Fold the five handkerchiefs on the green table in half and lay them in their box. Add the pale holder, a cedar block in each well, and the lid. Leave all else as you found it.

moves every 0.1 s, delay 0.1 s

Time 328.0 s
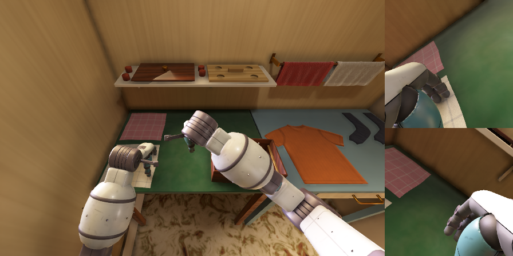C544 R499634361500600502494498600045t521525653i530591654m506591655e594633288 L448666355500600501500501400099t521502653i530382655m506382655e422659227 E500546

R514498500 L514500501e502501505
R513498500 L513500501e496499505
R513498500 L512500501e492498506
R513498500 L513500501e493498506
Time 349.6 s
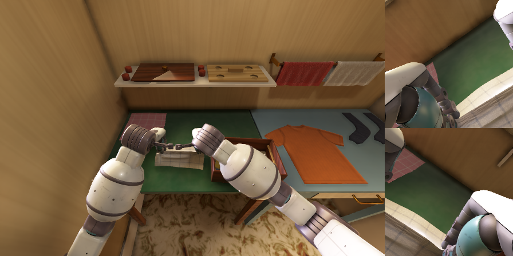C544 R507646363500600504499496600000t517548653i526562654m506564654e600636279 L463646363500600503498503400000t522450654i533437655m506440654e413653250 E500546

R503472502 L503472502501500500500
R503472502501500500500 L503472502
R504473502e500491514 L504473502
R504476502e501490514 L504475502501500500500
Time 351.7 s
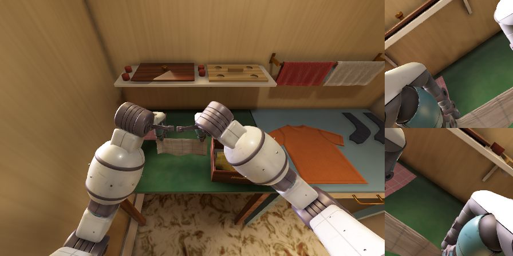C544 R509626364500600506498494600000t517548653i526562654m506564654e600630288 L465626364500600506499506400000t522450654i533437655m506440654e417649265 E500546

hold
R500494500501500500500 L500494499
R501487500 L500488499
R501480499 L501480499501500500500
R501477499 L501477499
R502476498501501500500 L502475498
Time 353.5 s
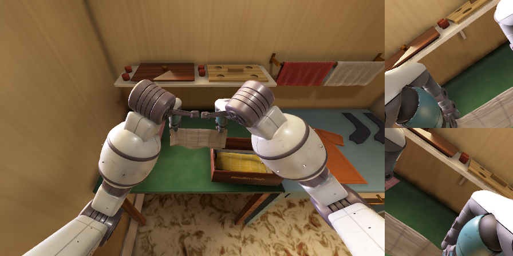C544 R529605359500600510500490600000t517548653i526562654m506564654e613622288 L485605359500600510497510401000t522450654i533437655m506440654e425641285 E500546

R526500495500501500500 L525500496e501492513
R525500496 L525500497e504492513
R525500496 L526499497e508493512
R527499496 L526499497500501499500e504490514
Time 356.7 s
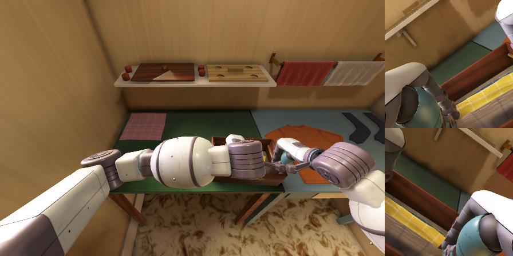C544 R585632336500600510505490599000t517548653i526562654m506563654e650612214 L541632339501600510492510401000t522450654i533437655m506440654e428614315 E500546

R500516521502500500500 L499516521e493498499
R500514521502500500500 L500514521502500500500
R500513518502500500500 L500513518502500500500
R500510514502500500500 L500511514502500499500
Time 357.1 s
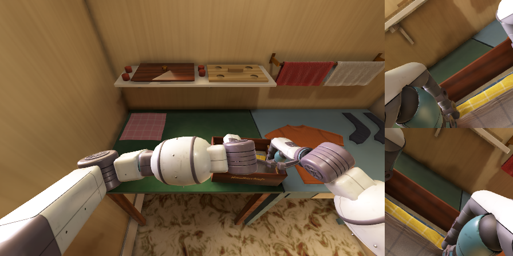C544 R585640344500599511505489599000t517548653i526562654m506563654e646617218 L541639346500599511493511401000t522450654i533437655m506440654e425614314 E500546

R500507510502500499500 L499507511502500499500
R500504506502500499500 L499504506
R500502502501500500500
hold
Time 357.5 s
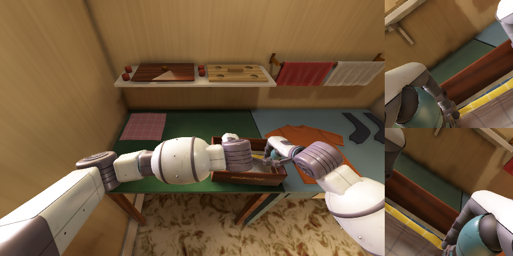C544 R585643348501599514505486599000t517548653i526562654m506563654e644619220 L541643351501599513493513401000t522450654i533437655m506440654e424614314 E500546

hold
hold
hold
R500502503 L500502503501500500500
R500504505501500500500 L500504505
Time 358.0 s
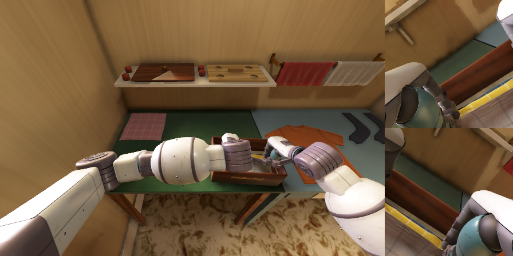C544 R585643348501599514505486599000t517548653i526562654m506563654e644619220 L541643351501599513493514401000t522450654i533437655m506440654e424614314 E500546

R500507508502500500500 L500507508501500500500
R500509509502500500500 L500509510502500500500
R500512510503500500500t507529489 L499512510503500500500e496499500
R500513510503500500500 L499513510503500500500
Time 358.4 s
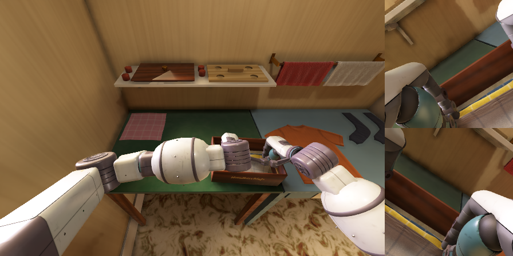C544 R585646351501599516505484599000t517548653i526562654m506563654e643621220 L541645354501599515493515401000t522450654i533437655m506440654e424615314 E500546

R500513509504500500500 L499513509503500500500
R500512507 L500513507503500499500
R501512504503500499500m501492496 L500511505503500499500
R500508503 L500508503503500500500
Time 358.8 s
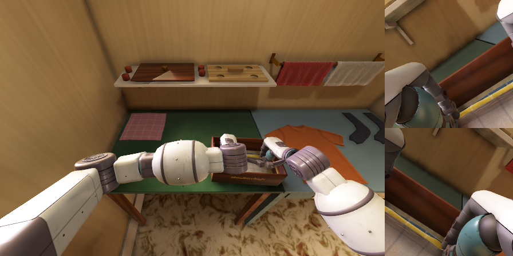C544 R585651355501598519505481598000t517548654i526562654m506563654e640624219 L541651358501598519493519402000t522450654i533437655m506440654e423615313 E500546

R500505502502500500500
Rm500492496 L500502500
hold
hold
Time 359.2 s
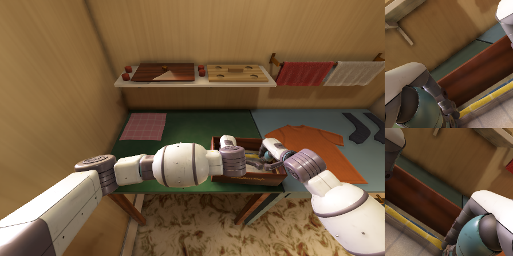C544 R585653356501598522504478597000t517548654i526562654m507563654e638626218 L541653359501598522493522403000t522450654i533437655m506440654e423616312 E500546

hold
Rt507528489 Lt503474489i495518492m501507496
Rt506517493i503491496m500499498 Lt502484494i496509496m501500498
Rt505501498i503505500m500508500 Lt501500498i498493500m500490500
Rt504492499i502513500m500513500 Lt501510500i499494498m500484501
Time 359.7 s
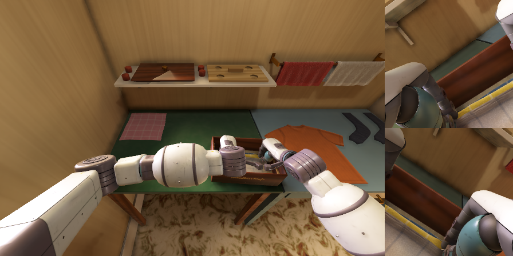C544 R585653356501598522505478597000t518548653i528562655m506564654e638626218 L541653359501598522493522403000t521450653i530435655m506438654e423616312 E500546

Rt503491500i502516501m500512501 Lt501512500i499489499m500486500
Rt502490501i501512500m500507501 Lt501511501i500489500
Rt500496501i501504500 Lt500504500i500493501m500498500
Li500499500
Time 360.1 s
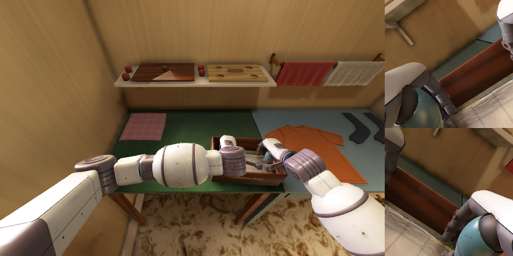C544 R585653356501598522505478597018t521539653i530578655m506577654e638626218 L541653359501598522493522403017t522461653i530423654m506423654e422616312 E500546

Rt500501500i500498500m500499500 Lt500499500i500501500
Ri500499500
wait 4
R500492500498500500500 L500492500499500500500
R500483500497500500500 L500483501497500500500e501492507
R500470502495499500500 L500470502495500500500e503487511
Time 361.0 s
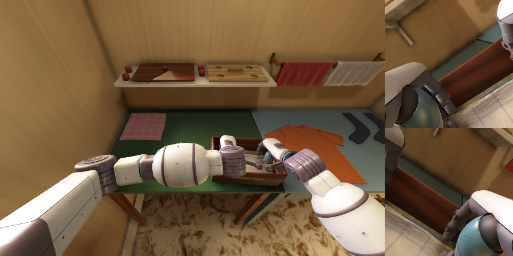C544 R585652356501598521505479598016t522539653i530576655m506576654e639625219 L541652359501598521493521403016t522460653i530424655m506423654e423616312 E500546

R500465503493499500500 L499464504493499500500e505485513
R500462506492498500500 L495463509492498500500e505484513
R499467508492498501500t500498500i500502500m500503500 L490469516492497501500t500502500i500498500m500498500e501484512
R498475509493498501500t500494500i500505500m500506500 L481478527493497501500t500506500i500494500m500494500e492485508
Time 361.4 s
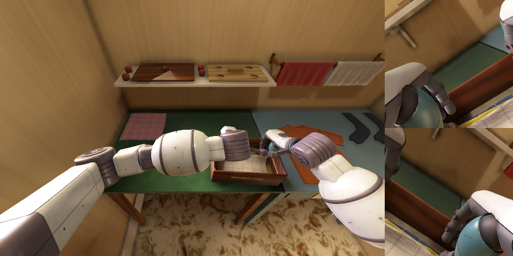C544 R585639357501599513503487599016t522540653i530576655m506576654e643620229 L540639360501599513494513401016t522460653i530424655m506423654e424610317 E500546

R496482507494499500500t500491500i500509500m500509500 L473485535495497500500t500509500i500491500m500491500e484486505
R495489505496499500500t500492500i500508500m500508500 L469493538496498500500t500511500i500489500m500490500e478488502
R494492504497499500500 L470498536497498500500t500511500i500489500m500489500e479490501
R495495504 L472502534498498500500t500511500i500489500m500489500e481492499
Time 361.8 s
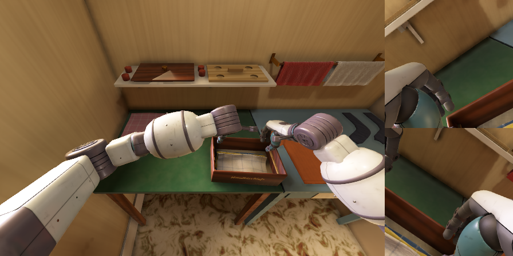C544 R584631359500600505501495600032t521532653i530584655m506584654e645617240 L531632372500600505498505400033t521469653i530415655m506415654e419605319 E500546

R495497504499499500500t500499500i500501500 L475504531t500511500i500489500m500489500e484494498
R495499502 L480507525499499500500t500512500i500489500m500489500e487497498
R496499501 L486506518e491498498
L492504509
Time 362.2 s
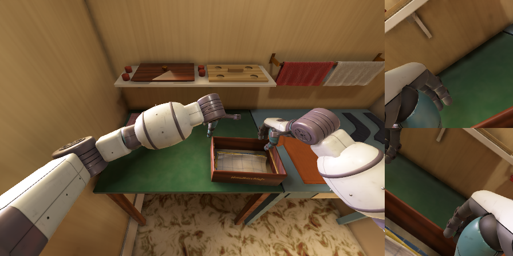C544 R582630360500600503500497600036t521530653i530587655m506587654e644617244 L521634384500600502500502400061t521482653i530401655m506401654e412602319 E500546

hold
hold
L500500500
hold
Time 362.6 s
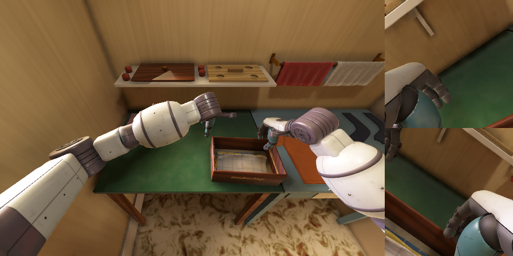C544 R581630361500600503500497600036t521530653i530587655m506587654e643617244 L519635387500600502500502400070t521487653i530397655m506397654e411602319 E500546

hold
hold
Le505514494
Le511527487
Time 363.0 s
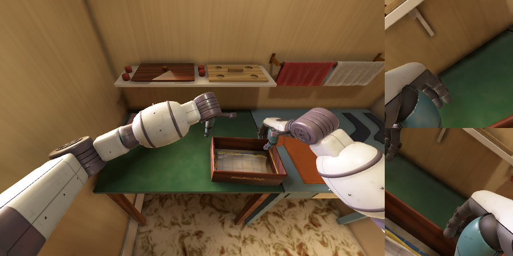C544 R581630360500600503500497600036t521530653i530587655m506587654e643617244 L519635387500600502500502400070t521487653i530397655m506397654e411602319 E500546

L501502499e516534482
R500499501 Le518532482
Le520531481
Le521531481
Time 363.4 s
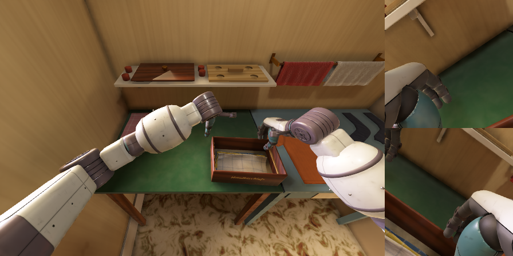C544 R581629361500600504500496600036t521530653i530587655m506587654e643617244 L519634387500600502500502400070t521487653i530397655m506397654e417613313 E500546

Le522529481
Le524528480
Le518519485
hold
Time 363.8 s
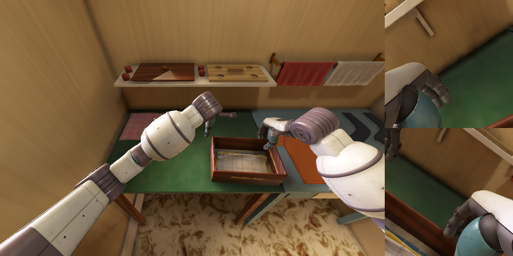C544 R581630360500600503500497600036t521530653i530587655m506587654e643617244 L519634387500600502500502400070t521487653i530397655m506397654e426625305 E500546

hold
hold
L493503506
L487505514
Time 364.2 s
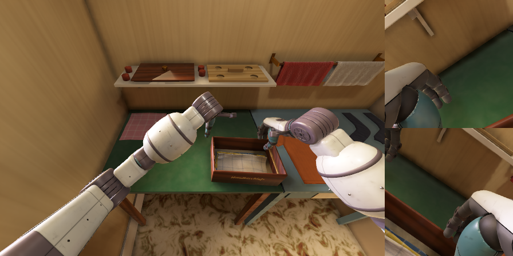C544 R581630361500600503500497600036t521530653i530587655m506587654e643617244 L519635387500600502500502400070t521487653i530397655m506397654e428627303 E500546

L478509522
L473511527499500500500
L467516530
L465517530
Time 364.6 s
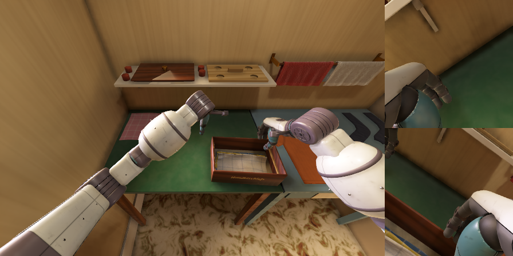C544 R581630361500600503500497600036t521530653i530587655m506587654e643617244 L511638395500600501500501400070t521487653i530397655m506397654e424626303 E500546

L465519527
L466518524e480497496
L473515518e483498496
L479512512e487499497
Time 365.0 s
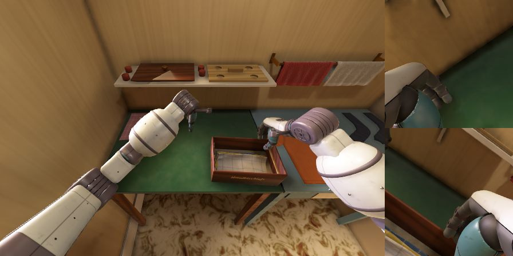C544 R581630361500600503500497600036t521530653i530587655m506587654e643617244 L497645406500600501500501400070t521487653i530397655m506397654e417625302 E500546

L490507506
L496503503
hold
hold
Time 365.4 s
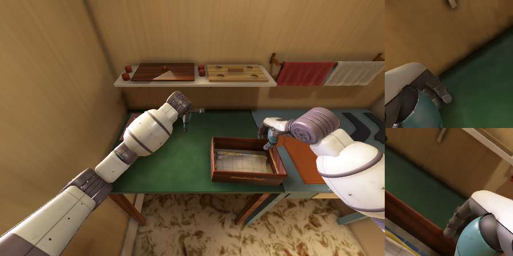C544 R581629360500600503500497600036t521530653i530587655m506587654e643617244 L492648409500600501500501400070t521487653i530397655m506397654e414624302 E500546

hold
Le505505496
Le516514490
Le525521486
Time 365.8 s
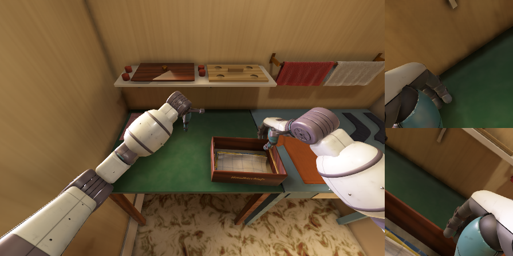C544 R581630361500600503500497600036t521530653i530587655m506587654e643617244 L492648409500600501500501400070t521487653i530397655m506397654e414625301 E500546

L502501499e530523485
Le532521485
Le533519485
Le526514489
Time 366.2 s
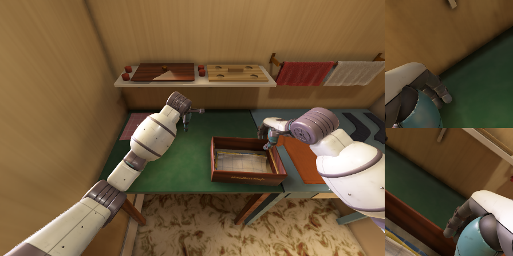C544 R581630361500600503500497600036t521530653i530587655m506587654e643617244 L492648409500600501500501400070t521487653i530397655m506397654e425633296 E500546

hold
hold
hold
L492505505e487495502
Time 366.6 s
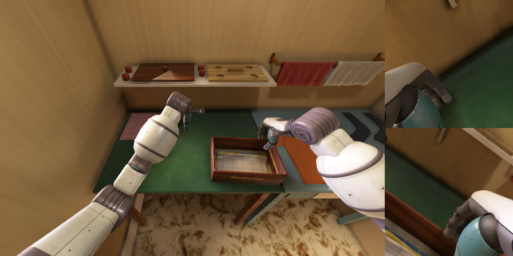C544 R581629361500600503500497600036t521530653i530587655m506587654e643617244 L492648409500600501500501400070t521487653i530397655m506397654e432636293 E500546

L482509510e475491505
L470514516e472491504
L462517519500500499500e476494501
L455518521
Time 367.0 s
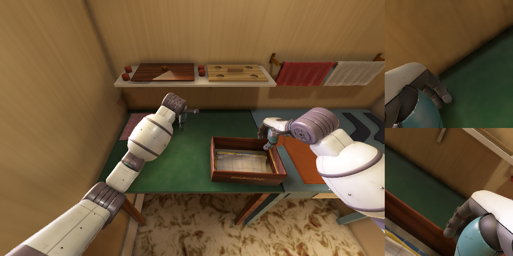C544 R581630361500600503500497600036t521530653i530587655m506587654e643617244 L484653414499600501500501400070t521487653i530397655m506397654e425634295 E500546

L451516521
L452515519
L454512516
L462509512
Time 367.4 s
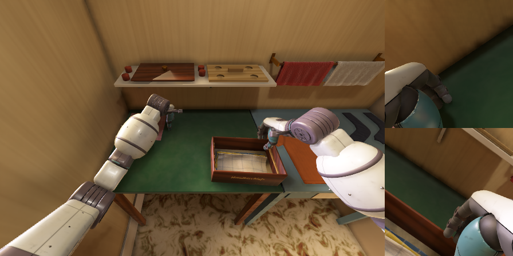C544 R581630361500600503500497600036t521530653i530587655m506587654e643617244 L465659422500600501500501400070t521487653i530397655m506397654e416632294 E500546

L471506508
L484503504
hold
hold
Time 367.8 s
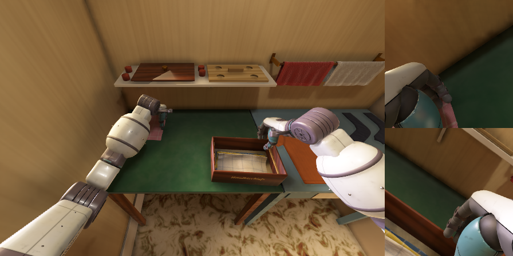C544 R581630361500600503500497600036t521530653i530587655m506587654e643617244 L455661425500600501500501400070t521487653i530397655m506397654e411630294 E500546

hold
L492501501
L483502503
L480503503
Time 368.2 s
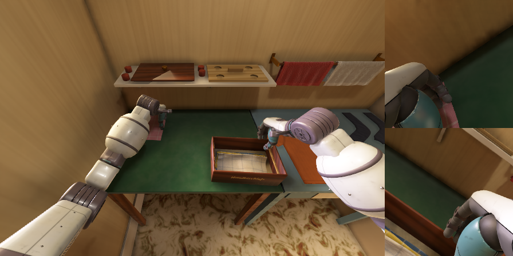C544 R581630361500600503500497600036t521530653i530587655m506587654e643617244 L453661425500600501500501400070t521487653i530397655m506397654e411630294 E500546

L484505503
L488510502
L491513502
L495510500
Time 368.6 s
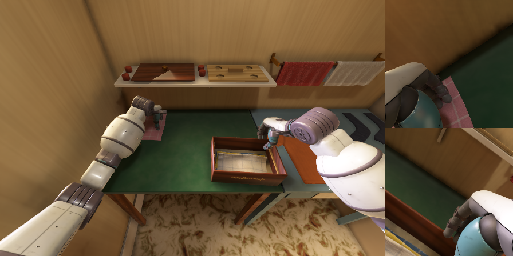C544 R581630361500600503500497600036t521530653i530587655m506587654e643617244 L447664426500600501500501400070t521487653i530397655m506397654e408629293 E500546

L498504500500500500500
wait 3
L500502500
hold
hold
L503502499t499500500
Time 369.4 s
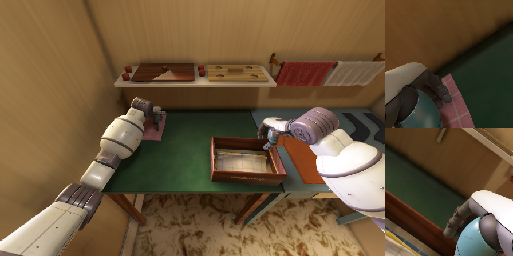C544 R581630361500600503500497600036t521530653i530587655m506587654e643617244 L446666427500600501500501400070t522487653i530397655m506397654e408630293 E500546

L507502498
L513502496
L518502495
L521502494e506503499
